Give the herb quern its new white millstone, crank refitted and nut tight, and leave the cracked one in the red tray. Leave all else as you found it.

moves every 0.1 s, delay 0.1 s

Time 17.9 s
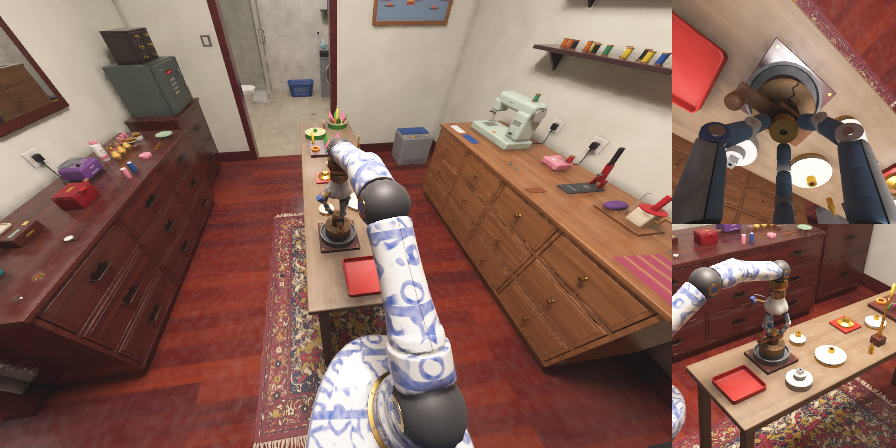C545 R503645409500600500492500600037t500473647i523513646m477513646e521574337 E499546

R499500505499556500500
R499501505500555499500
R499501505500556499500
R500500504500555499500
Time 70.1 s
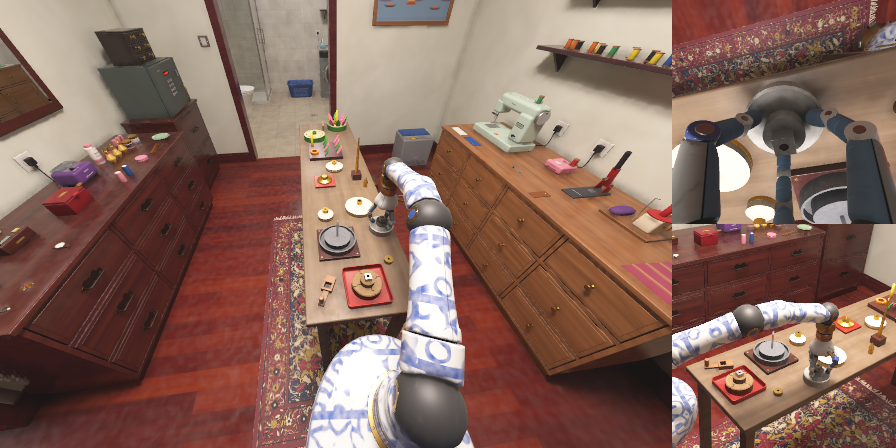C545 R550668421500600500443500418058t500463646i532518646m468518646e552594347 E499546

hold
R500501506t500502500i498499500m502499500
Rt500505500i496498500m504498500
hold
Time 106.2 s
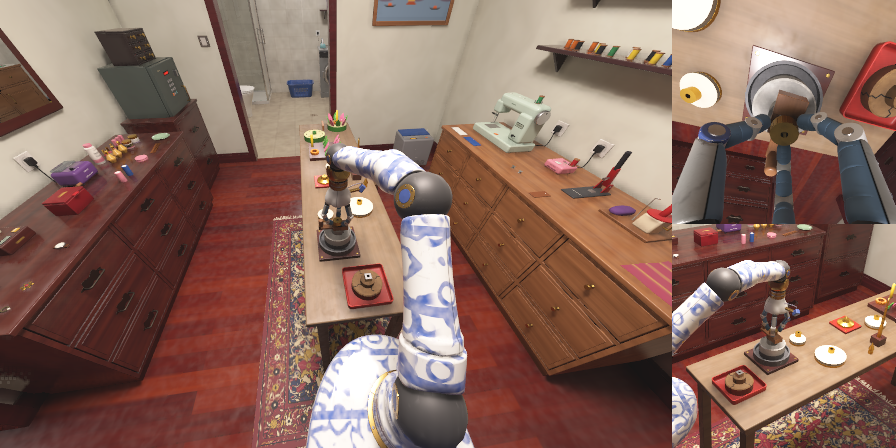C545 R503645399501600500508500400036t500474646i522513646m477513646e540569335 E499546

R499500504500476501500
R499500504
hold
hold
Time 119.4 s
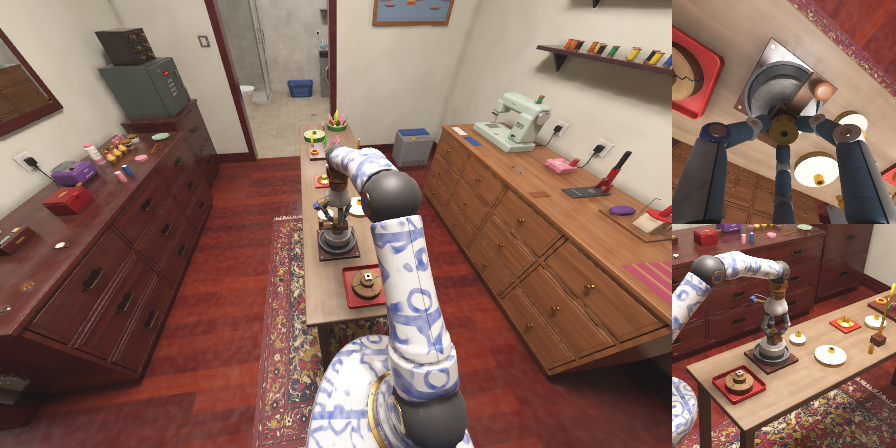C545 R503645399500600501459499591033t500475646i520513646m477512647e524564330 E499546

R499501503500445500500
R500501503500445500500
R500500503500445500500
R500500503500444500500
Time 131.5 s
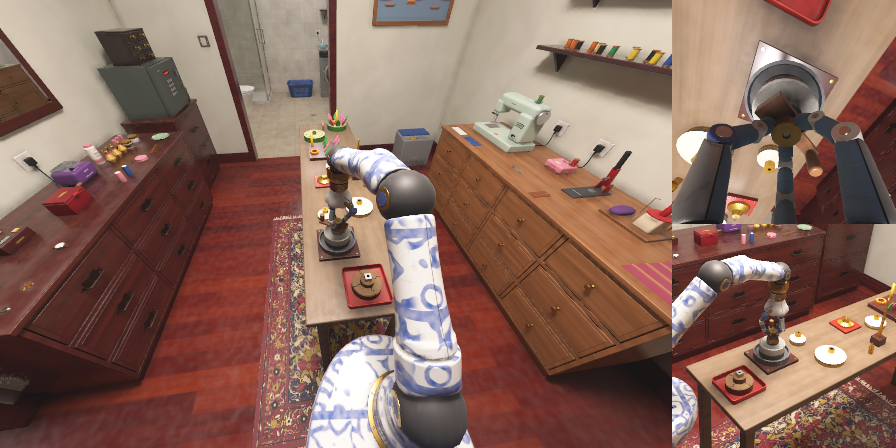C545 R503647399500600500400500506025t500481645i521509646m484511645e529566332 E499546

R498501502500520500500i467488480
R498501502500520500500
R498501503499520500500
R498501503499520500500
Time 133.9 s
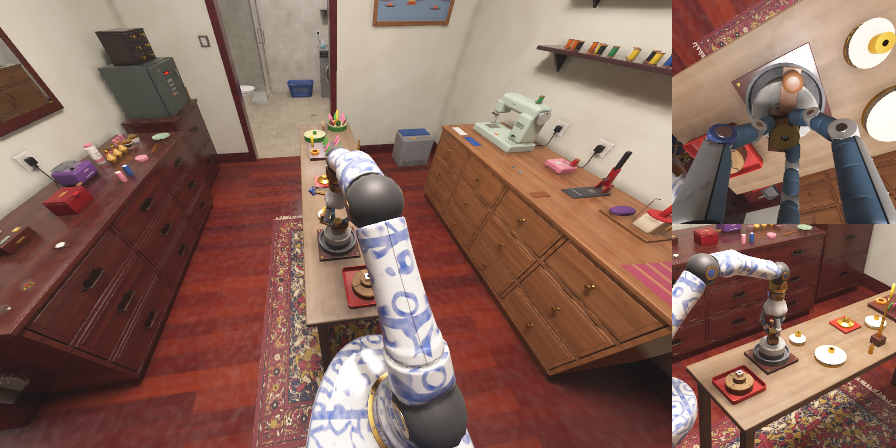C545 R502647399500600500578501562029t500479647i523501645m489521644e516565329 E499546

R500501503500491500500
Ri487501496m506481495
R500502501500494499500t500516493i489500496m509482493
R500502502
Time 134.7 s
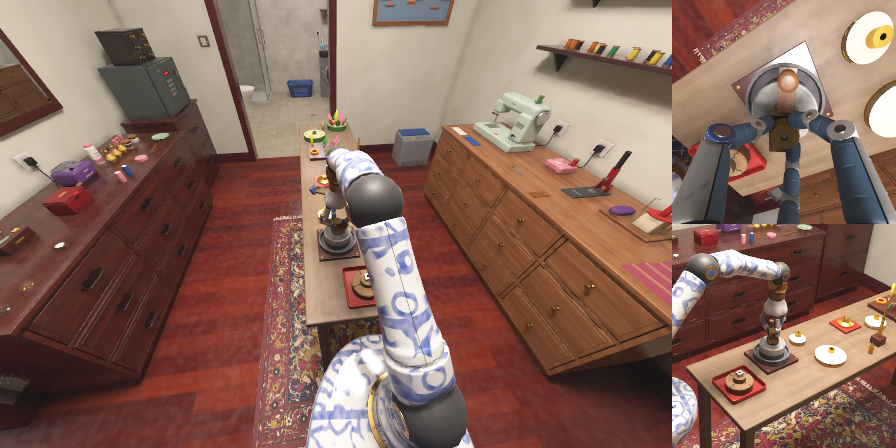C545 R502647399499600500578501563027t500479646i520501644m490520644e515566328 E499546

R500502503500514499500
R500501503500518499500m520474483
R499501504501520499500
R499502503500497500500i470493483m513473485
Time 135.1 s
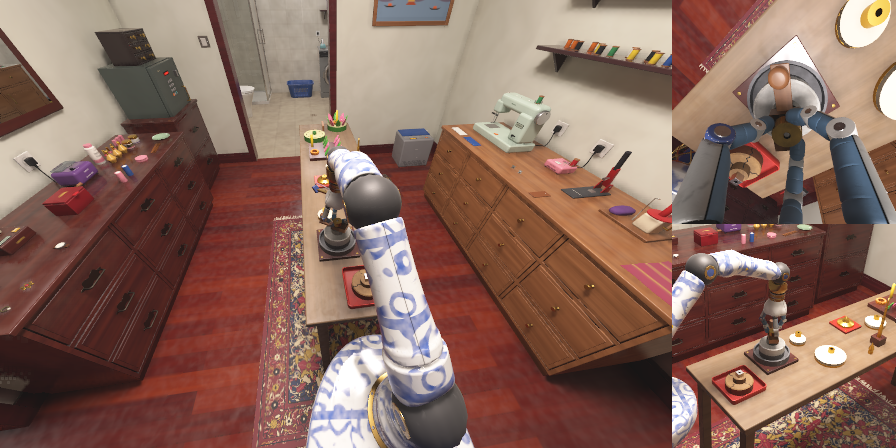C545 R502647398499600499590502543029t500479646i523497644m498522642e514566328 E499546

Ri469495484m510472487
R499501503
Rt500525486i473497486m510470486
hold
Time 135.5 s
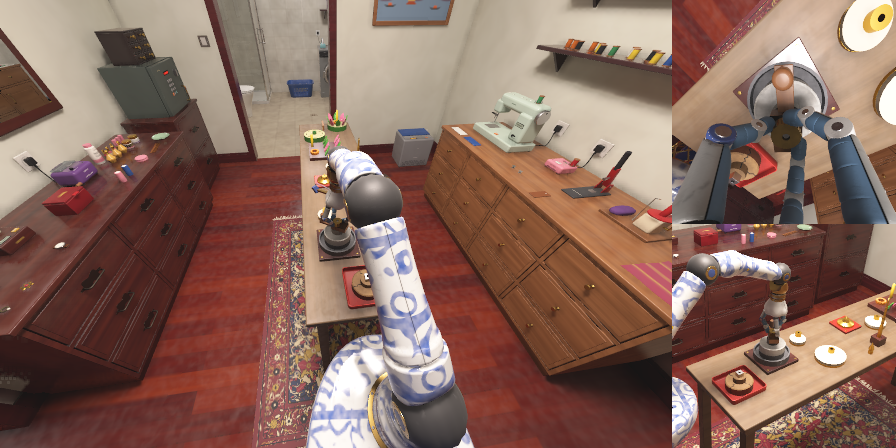C545 R502647398498600498585503553027t500480646i521495643m497522642e515566328 E499546

Ri473498486m510469485
R500501502502504498500
R500501502502507497500m509467485
R499501502502513497500i470499484m513472484
R500501503500498501500
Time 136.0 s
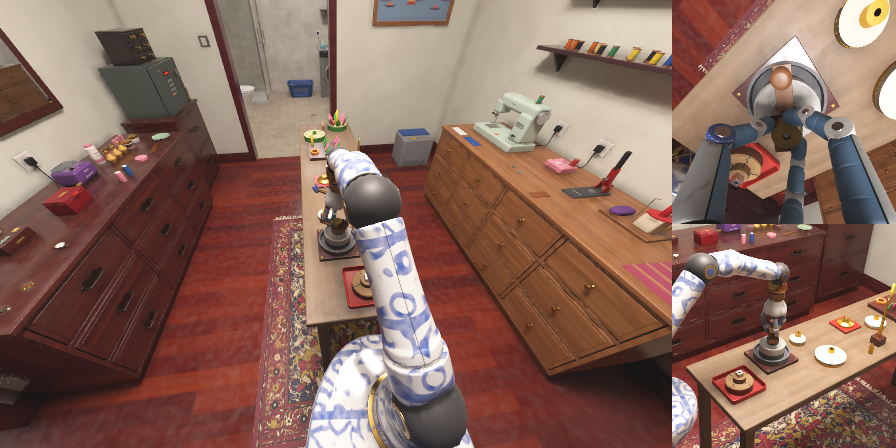C545 R503647398500600499588501547027t500480646i521495643m498523642e515565328 E499546

hold
hold
Rt500524487i471500486m511471486
hold
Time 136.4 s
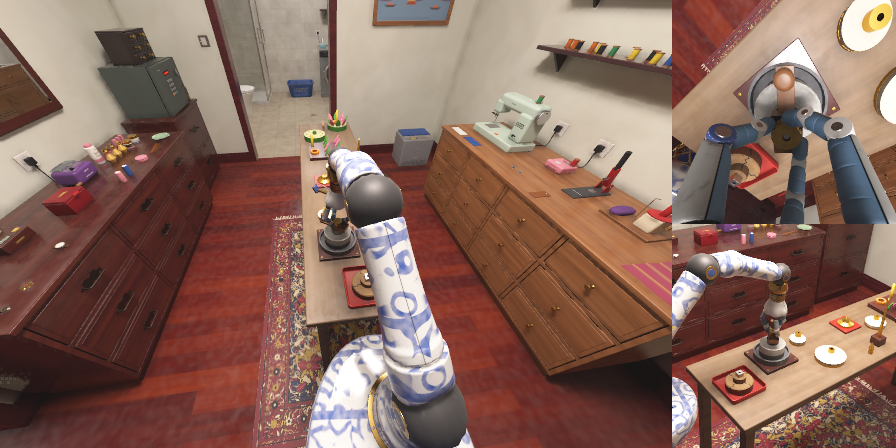C545 R502647398497600498586503551026t500481646i520495642m499523641e516566328 E499546

R500501502501502498500
R500501502502505497500
R500501502502508496500
R501501502502514497500
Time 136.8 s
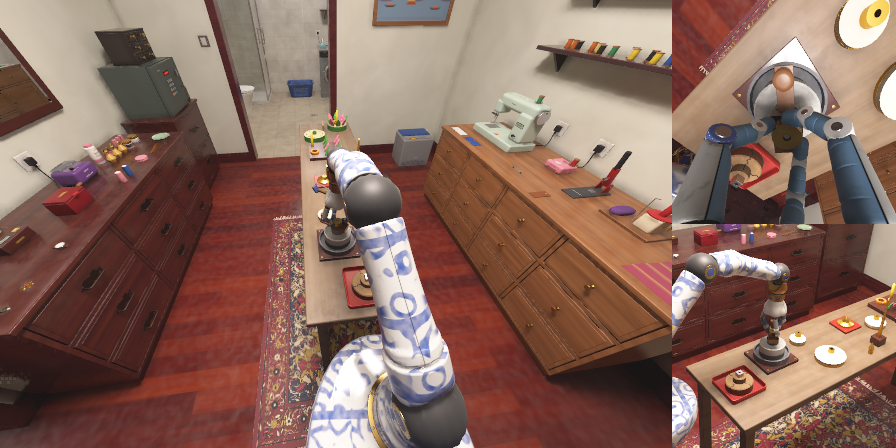C545 R502647398500600500589501546027t500481646i520495642m500524641e514565328 E499546

R501501502501517498500
R500501503500495500500
hold
hold
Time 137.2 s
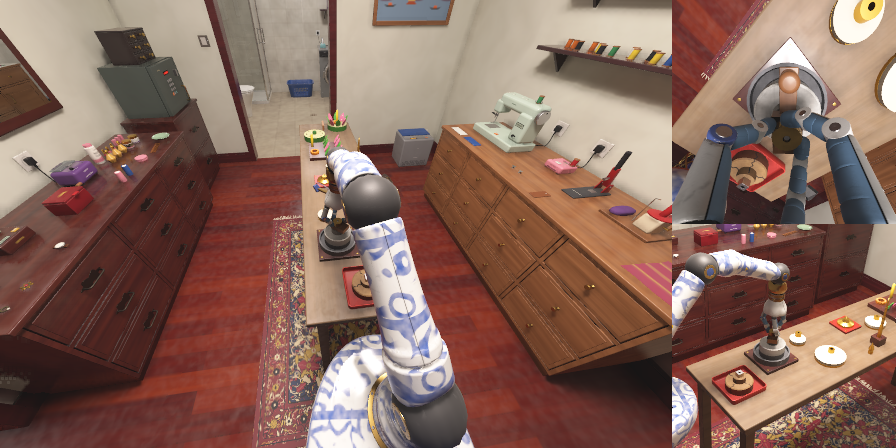C545 R502647398498600499589502546025t500482645i518494641m501524641e514566328 E499546

hold
R501501501500500499500
R501501501500501498500t500519490i477503490m506472490
R501501501500504497500t500516492i480505492m503474492
R501501501501513497500t500515493i482506494m501475494
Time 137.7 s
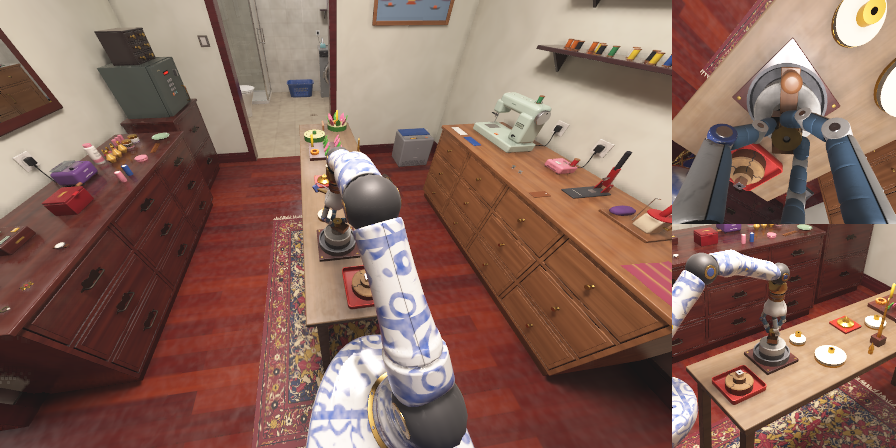C545 R502647398499600499589501545025t500482645i518494641m501524641e514566328 E499546

R501501501501529498500t500514494i483507495m500475495
R500501502500496500500t500513494
Rt500514493
Ri481504494m502477494
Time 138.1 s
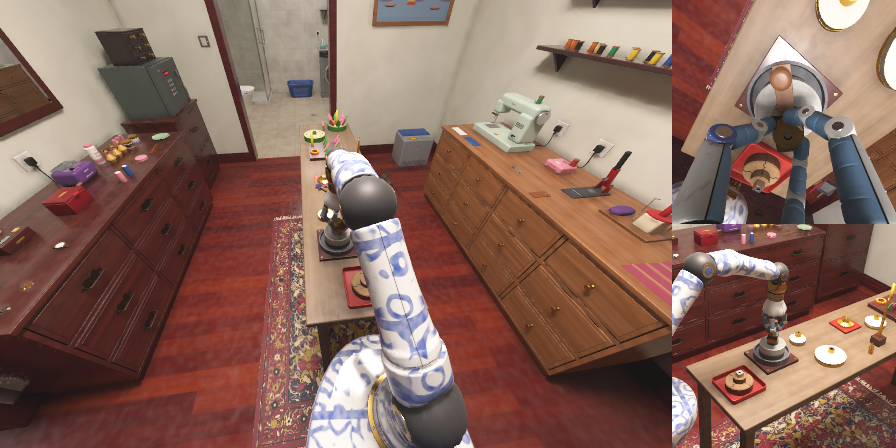C545 R502647398499600499591501541026t500481646i520497643m496523642e514566328 E499546

R499502501500501499500i482503494m505479493
hold
Rt500516492i480501492m510477490
R499502501500503499500t500521488i474497486m516474484
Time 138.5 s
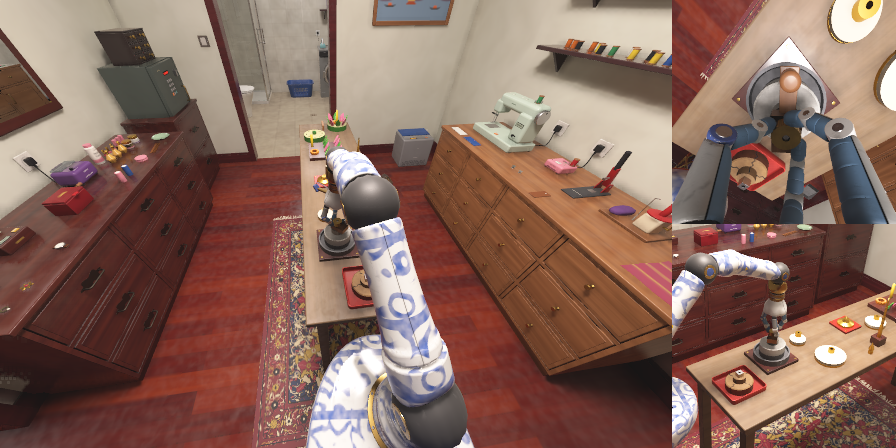C545 R502647398499600500591501541026t500481646i520497643m496523642e514566328 E499546

R499502501500507499500t500522488i473496485m517474483
R500502502500513499500
R500501502500518499500t500523488i471496485m516472484
R499501503500520499500t500524487i469499484m511469486
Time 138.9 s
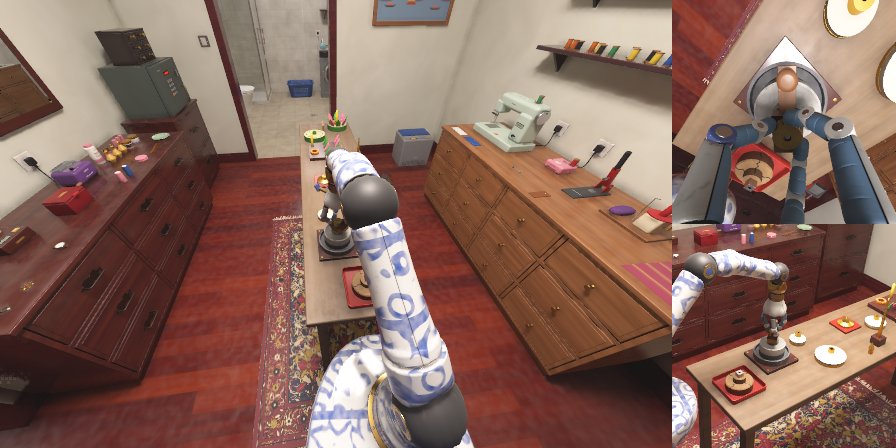C545 R502647398499600499596501529027t500482645i521495642m501525640e513566328 E499546

R500502503500497500500
hold
hold
hold
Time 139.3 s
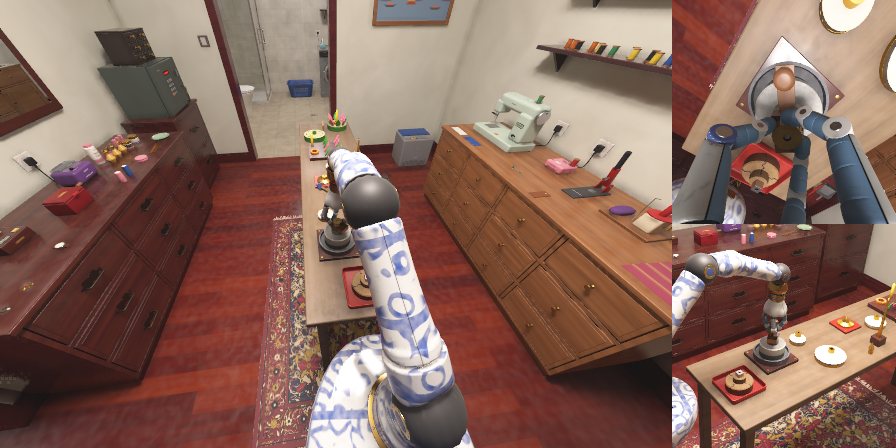C545 R502647398497600498596503529026t500481646i519493641m503524640e514566328 E499546

hold
R499501502501503497500
R499501502502507496500
R499502502502513496500
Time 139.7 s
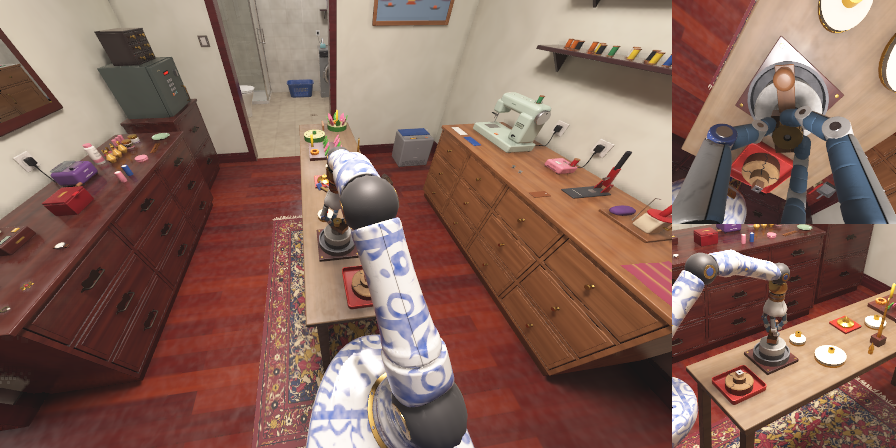C545 R502647398499600499597501525027t500481646i520493641m503524640e513566328 E499546

R500501502500500500500
hold
hold
R499501502501501498500
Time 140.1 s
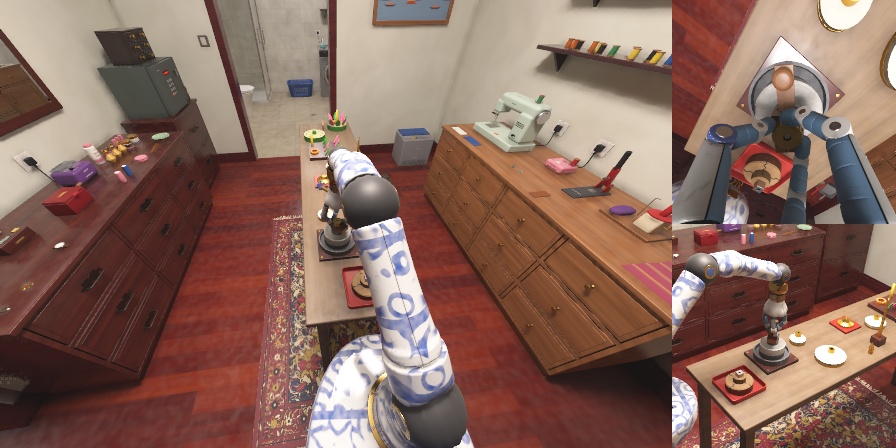C545 R502647398497600498596503526027t500481646i520492642m503524640e514566328 E499546

hold
Ri472498486m510473487
R499496502t500520489i475500488m507475489
R499490502t500506496i488506497m495483498
R499483502t500493500i503515503m481492505
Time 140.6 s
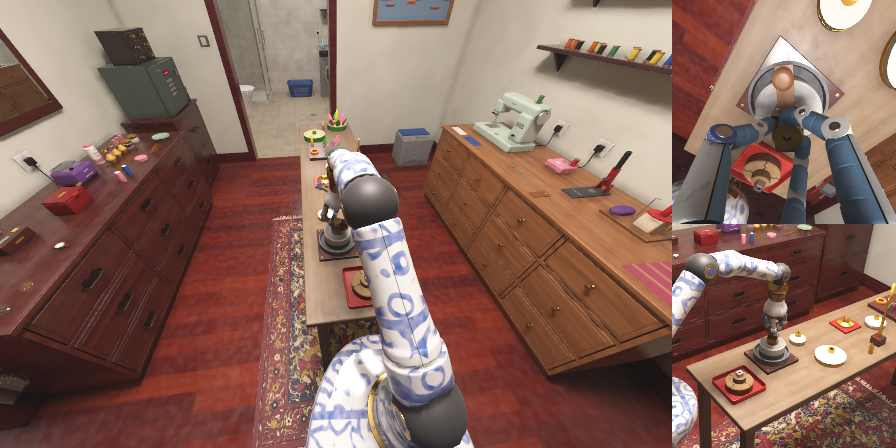C546 R502647397498600498596502526027t500481646i520493642m502524640e514566327 E499546

R499477502t500489501i509518504m475495506
R499480501501498499500t500488502i510519504m475495505
R500489505501494498500t500493501i505515502m483497502
R501492506501491498500t500498500i500507501m493497501
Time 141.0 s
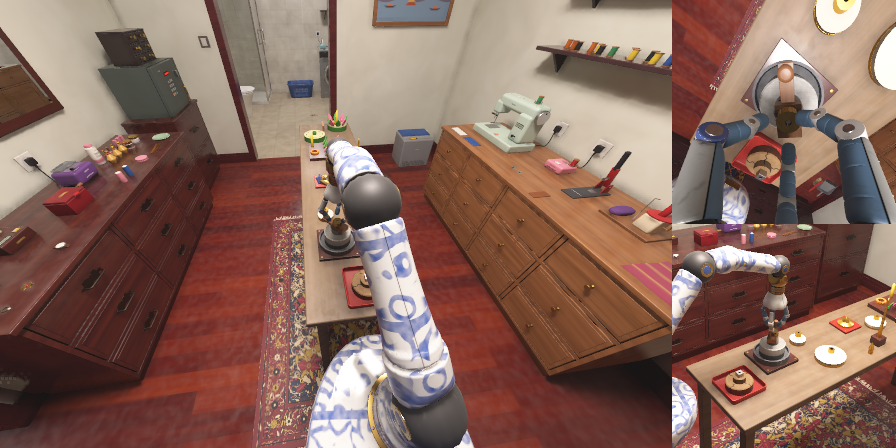C545 R502639398499600499596501528042t500470647i527510646m478518646e514564327 E499546

R500491505501491498500t500501500
R500494504501494499500m501499500
Ri499499500
R500500504m501500500
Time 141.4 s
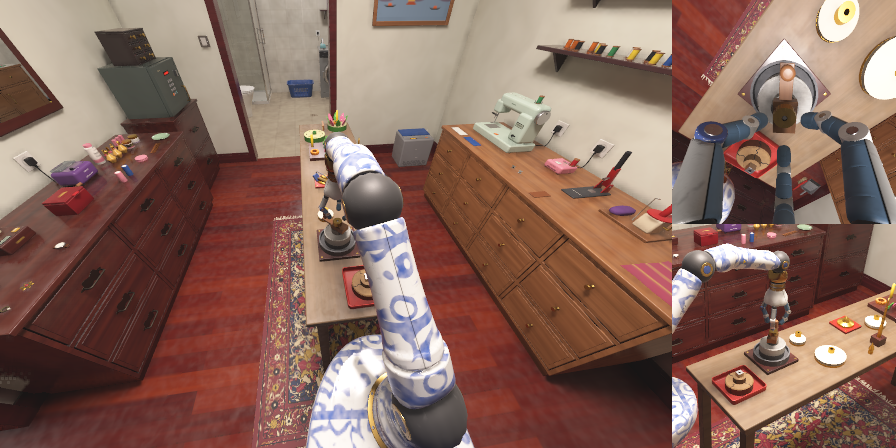C545 R503636399501600501592499539044t500471647i526515646m474515647e514563326 E499546

hold
hold
R499507504t500501500
R500513504t500503499i498499499m503498499
R500517504t500508498i491495497m509495497
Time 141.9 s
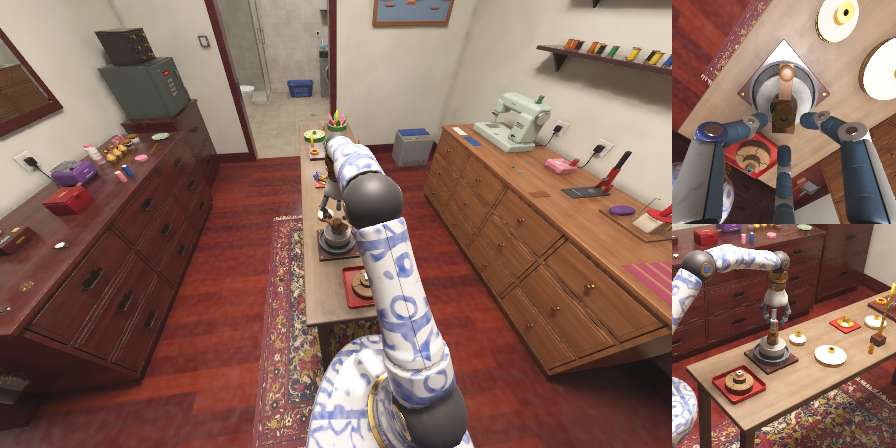C545 R503638399501600501592499538043t500471647i525515646m474515647e514564326 E499546

R500517503t500502499i498499499m502498499
R499516503t500506498i492496497m507496497
R499513503t500496501i503502502m497502502
R499508503m497502502
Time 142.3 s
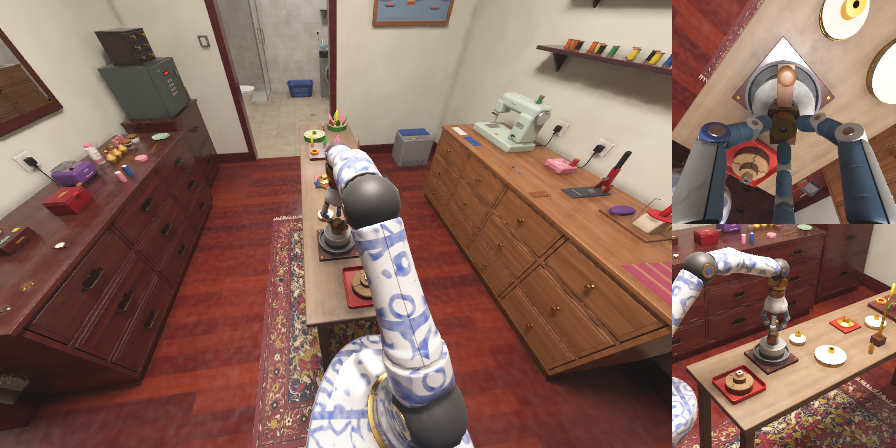C545 R503645399501600501592499538030t500477645i520512644m480511644e514565327 E499546

Ri505502503m496503503
Rm498501501
R500500503i501500500
Rt500502501i497498500m503498500
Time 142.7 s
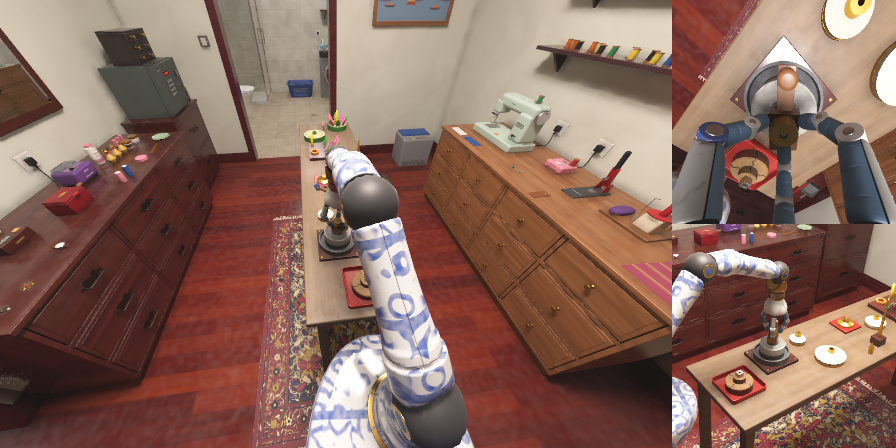C545 R503646399501600501592499539039t500472646i524514647m476514647e514565328 E499546

R500501503499500500500t500504501i495497500m505497500
Rt500505500
R499501504500501500500t500506500i495497500m505497500
R499501504500503500500t500506500i494497500m505497500
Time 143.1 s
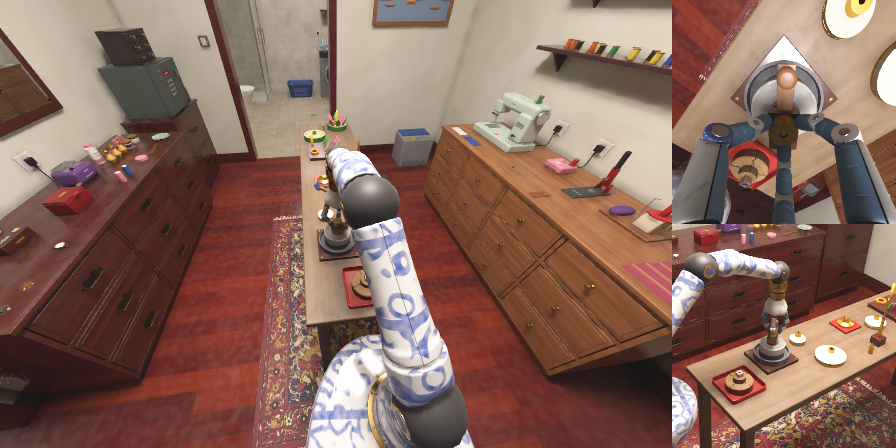C545 R503646399501600500592499538031t500476647i521511647m480511647e514566328 E499546

R499501503500506500500t500505498i494497497m507496497
R500501503500509500500t500514493i482490490m519489489
R500502503500512500500t500522487i471484480m529483480
R499501504500514500500t500519490i474487484m523485484
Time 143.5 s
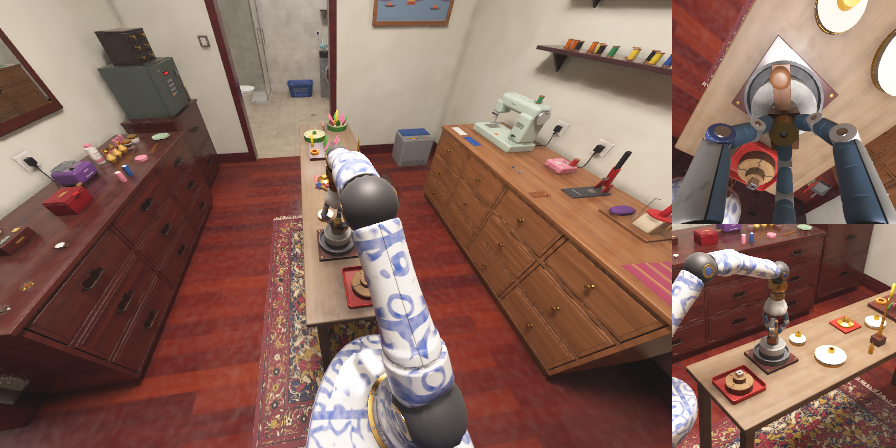C545 R503646399501600500597499526026t500479646i520509647m483511646e513565327 E499546

R499500504499516500500t500520490i472488484m523484484
R499500504499516500500t500522489i470487481m526482482
R500500504500516499500t500524487i467486478m529480479
R500500504500516499500
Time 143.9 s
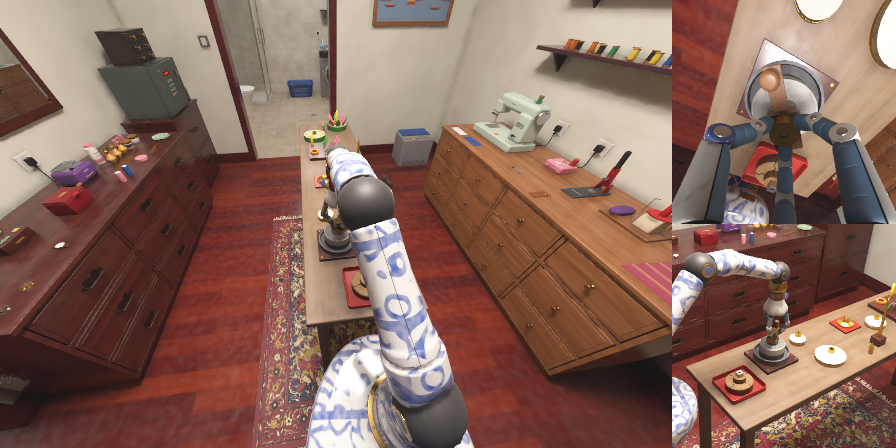C545 R503646399500600500600500506026t500479646i520509646m483511646e512566328 E499546

R500500504500517500500m528480479
R500500504500517500500
R500500504500517500500
R500500505500517500500i465489479m525477480
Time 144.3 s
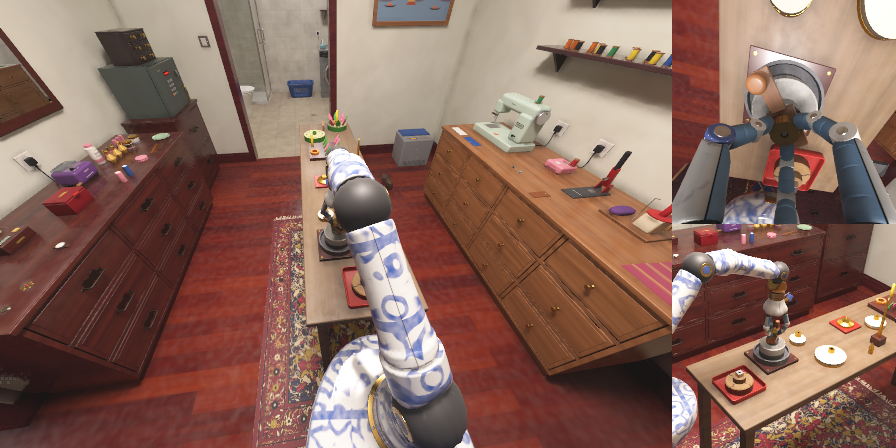C545 R503646399501600500598499482026t500479646i521507646m486513646e511566327 E499546

R500500505500517500500
R500500505500517499500m522474480
R500500504500517499500i465492479m523473479
R500500503500516500500i465494479m523471478
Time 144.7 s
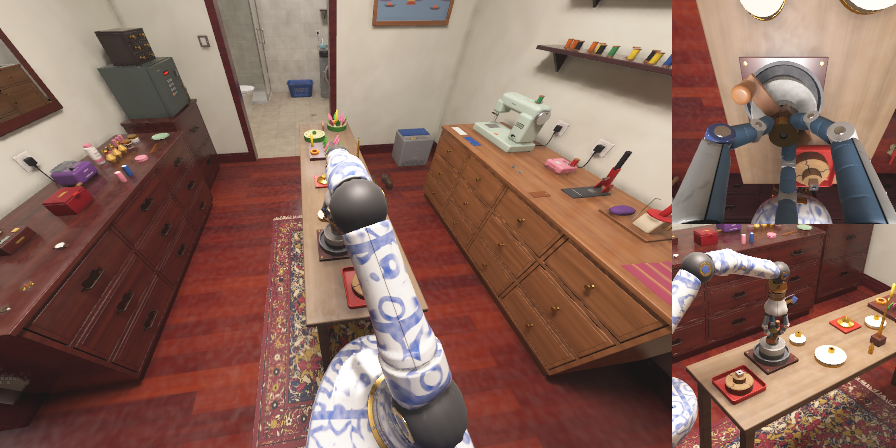C545 R503646399501600500590499456025t500479646i519504646m487516646e509567327 E499546

R500500503500516500500i465496479m522470478
R499500503500517499500i465498480m521468478
R499500503500517499500t501524487i465499480m520467478
R499500503500517500500t501524487i465500480m519465478
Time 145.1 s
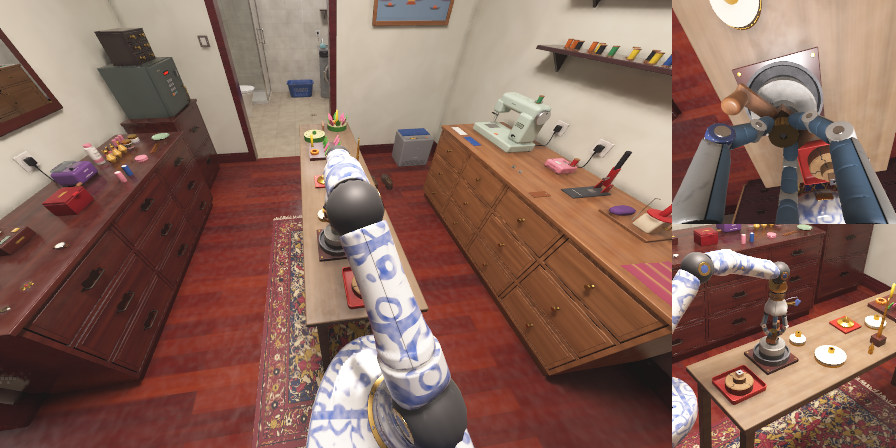C545 R503646399501600500579499439025t500480646i519503645m488517646e508567327 E499546

R499500503500517500500
R499500503500517499500t501524487i465502481m517463477
R499500503500517499500t501524487i465503481m517461477
R499500503500518500500t501524487i465504482
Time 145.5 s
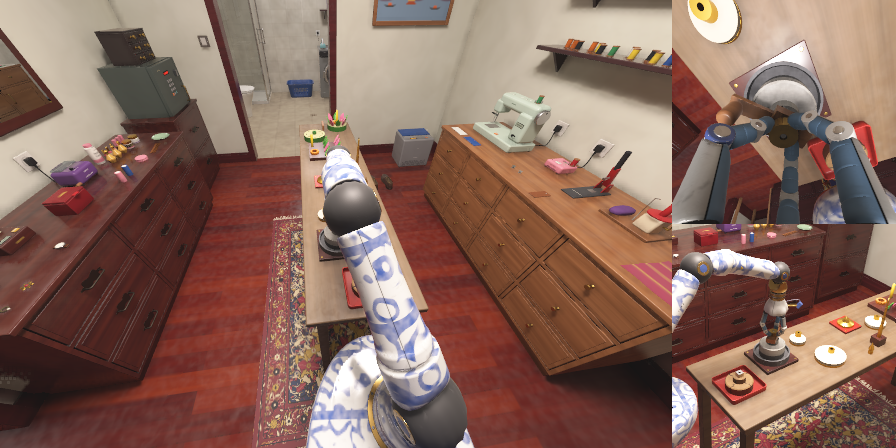C545 R503646399501600500561500420024t500479646i517503645m488518646e506568327 E499546

R498500502500518500500t501525486i467506483m516460477
R496500502500517499500t501524486i469508484
R496500502500517499500t501524486i469509484
R496499501500516500500t501523487
